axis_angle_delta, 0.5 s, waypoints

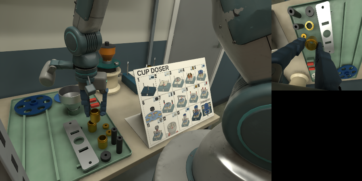R 438 155 129, 0 0 -100, 46 89 0, 35. Base. Camera 1 275 483, 70 -50 -50, -54 -84 8

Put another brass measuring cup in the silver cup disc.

position: 7.9 -8.4 2.9; rotation: -0.06 0.02 1.00 2.9; gripper: 2.5
base: 0.0 0.0 0.0
